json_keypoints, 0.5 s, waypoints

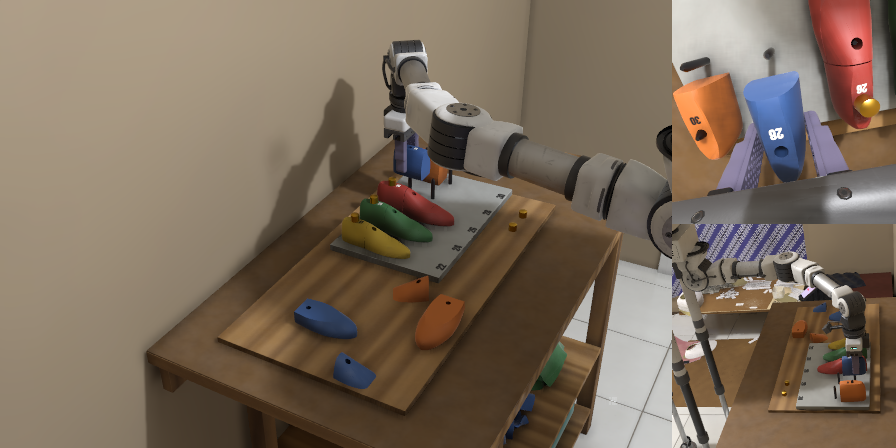R 811 -348 99, 0 0 -100, 6 100 0, 37. Base. Camera 199 1065 928, 41 -74 -54, -89 -46 -4
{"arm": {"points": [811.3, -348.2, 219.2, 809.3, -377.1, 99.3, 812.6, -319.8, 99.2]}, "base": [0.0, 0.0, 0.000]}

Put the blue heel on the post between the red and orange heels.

{"arm": {"points": [811.1, -348.3, 173.8, 809.4, -371.4, 53.9, 812.1, -325.8, 53.8]}, "base": [-0.2, 0.0, 0.000]}
